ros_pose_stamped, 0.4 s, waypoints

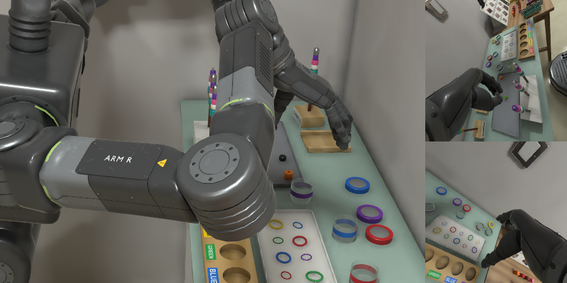R 471 -98 1055, 0 0 -100, 100 0 0, 96, tips 15 -12 123, 21 106 124, 4 106 125, -13 107 122, -28 104 102. L 405 382 975, 0 -1 -100, -50 87 -1, 4, tips 15 -37 124, 25 -56 126, 7 -58 125, -10 -42 56, -22 -41 51. Base. Camera 235 -1071 1584, 8 87 -48, 100 -7 4
right_pose: {position: {x: 0.4711, y: -0.0982, z: 1.0545}, orientation: {x: -0.707, y: -0.707, z: 0.001, w: 0.001}}
right_gripper: {position: 0.0960}
right_thumb: {thumb_x: 0.0149, thumb_y: -0.0120, thumb_z: 0.1231}
right_index: {index_x: 0.0211, index_y: 0.1056, index_z: 0.1242}
right_middle: {middle_x: 0.0039, middle_y: 0.1063, middle_z: 0.1253}
right_ring: {ring_x: -0.0126, ring_y: 0.1067, ring_z: 0.1216}
right_little: {little_x: -0.0282, little_y: 0.1044, little_z: 0.1022}
left_pose: {position: {x: 0.4053, y: 0.3816, z: 0.9752}, orientation: {x: -0.258, y: 0.966, z: -0.005, w: 0.000}}
left_gripper: {position: 0.0044}
left_thumb: {thumb_x: 0.0148, thumb_y: -0.0373, thumb_z: 0.1243}
left_index: {index_x: 0.0246, index_y: -0.0556, index_z: 0.1257}
left_middle: {middle_x: 0.0066, middle_y: -0.0577, middle_z: 0.1252}
left_ring: {ring_x: -0.0105, ring_y: -0.0421, ring_z: 0.0561}
left_little: {little_x: -0.0218, little_y: -0.0414, little_z: 0.0512}
base: {forward: 0.0000, left: 0.0000, turn_left: 0.000}

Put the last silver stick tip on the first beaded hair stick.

right_pose: {position: {x: 0.4706, y: -0.0980, z: 1.0547}, orientation: {x: -0.707, y: -0.707, z: 0.001, w: 0.000}}
left_pose: {position: {x: 0.3744, y: 0.4119, z: 0.9878}, orientation: {x: -0.300, y: 0.954, z: -0.001, w: -0.001}}
left_gripper: {position: 0.0000}
left_thumb: {thumb_x: 0.0172, thumb_y: -0.0493, thumb_z: 0.1203}
left_index: {index_x: 0.0227, index_y: -0.0491, index_z: 0.1236}
left_middle: {middle_x: 0.0061, middle_y: -0.0523, middle_z: 0.1229}
left_ring: {ring_x: -0.0107, ring_y: -0.0424, ring_z: 0.0558}
left_little: {little_x: -0.0211, little_y: -0.0405, little_z: 0.0520}
base: {forward: -0.0001, left: -0.0001, turn_left: 0.000}
